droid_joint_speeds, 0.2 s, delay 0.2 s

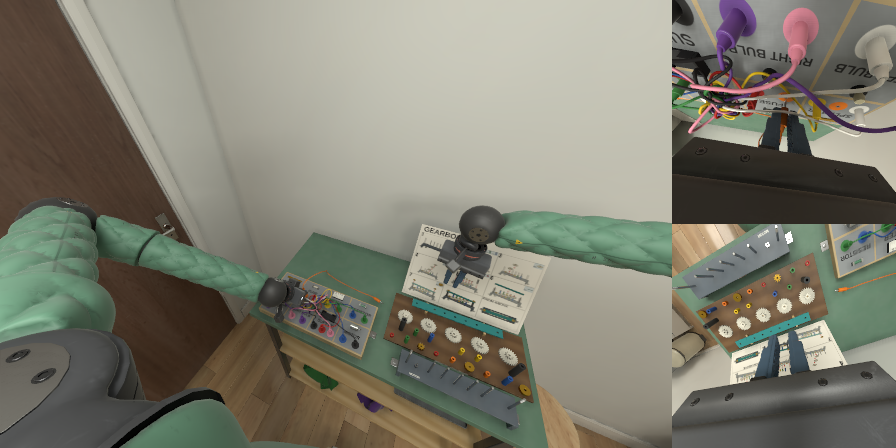R joints 95 45 -107 122 -95 76 -89, 631 -133 297, 1 0 -100, 23 97 0, 14. L joints 72 69 -121 127 4 -49 91, 576 341 70, 61 -9 -79, 14 99 0, 10. Torso joints 897. Camera 144 33 827, 72 28 -63, 36 -93 0

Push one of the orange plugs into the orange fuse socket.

[0.00, 0.00, 0.00, 0.00, 0.00, 0.00, 0.00, 0.87, -0.02, -0.02, 0.01, -0.03, -0.01, 0.00, 0.01, 1.00, 0.000]
